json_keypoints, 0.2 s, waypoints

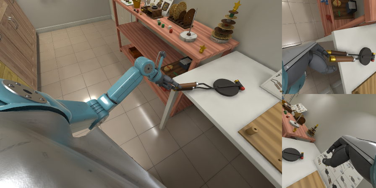R 624 -240 290, 49 11 -87, 84 19 50, 12, tips 15 28 124, 15 67 126, 6 44 74. L 562 143 65, 32 -90 -31, -32 -41 86, 20, tips 15 -23 125, 15 -72 125, 6 -43 74. Base. Head 38 52. Camera 140 46 521, 48 38 -79, 62 -79 0
{"right": {"points": [565.7, -253.8, 393.9, 610.6, -243.5, 281.9, 637.7, -237.3, 298.0], "thumb": [14.9, 28.1, 124.1], "index": [15.0, 67.1, 126.0], "middle": [6.1, 43.5, 74.1]}, "left": {"points": [523.4, 250.3, 101.6, 555.4, 134.6, 82.0, 568.2, 150.7, 47.9], "thumb": [15.3, -22.7, 124.7], "index": [15.2, -71.8, 125.2], "middle": [6.0, -43.3, 73.9]}, "base": [0.0, 0.0, 0.000], "head": [0.663, 0.915]}

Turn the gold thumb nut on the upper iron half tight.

{"right": {"points": [565.6, -254.1, 394.0, 610.4, -243.8, 281.9, 637.6, -237.5, 298.1], "thumb": [14.9, 28.0, 124.8], "index": [15.6, 66.8, 126.0], "middle": [6.0, 43.9, 74.0]}, "left": {"points": [526.0, 251.9, 95.7, 557.0, 135.0, 83.6, 567.2, 147.9, 48.1], "thumb": [15.5, -22.8, 124.7], "index": [15.2, -71.4, 125.1], "middle": [5.8, -43.3, 73.9]}, "base": [0.1, -0.2, 0.000], "head": [0.664, 0.915]}
